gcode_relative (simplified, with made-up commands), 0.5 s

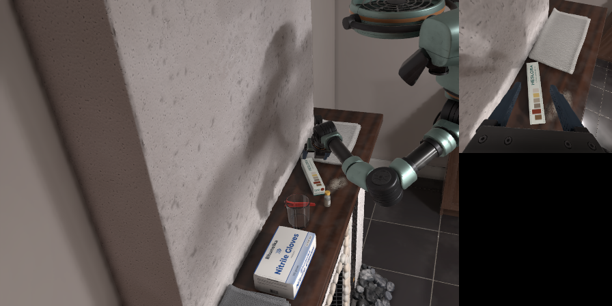R 295 -405 115, -17 -60 -78, -90 41 -12, 62. Camera 990 859 1096, -24 -80 -54, -93 36 -12

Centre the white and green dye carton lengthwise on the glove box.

G91 G1 X5.7 Y-2.5 Z-41.3 A-5.2 B8.6 C6.9 S62.0
